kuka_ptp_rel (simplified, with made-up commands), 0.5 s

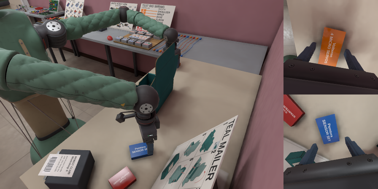R joints 111 -4 -130 62 130 -67 173, 914 171 56, 0 0 -100, -84 55 0, 81. L joints 57 92 -62 103 80 -86 99, 596 767 25, 1 17 -99, 100 -5 0, 83. Torso joints 508. Base. Camera 1189 -94 586, -57 53 -62, 71 70 -6

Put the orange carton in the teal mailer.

L: PTP_REL {A1 -0.43, A2 -0.17, A3 -0.30, A4 -0.23, A5 -0.18, A6 0.62, A7 0.05}
L: GRIP(49.6)
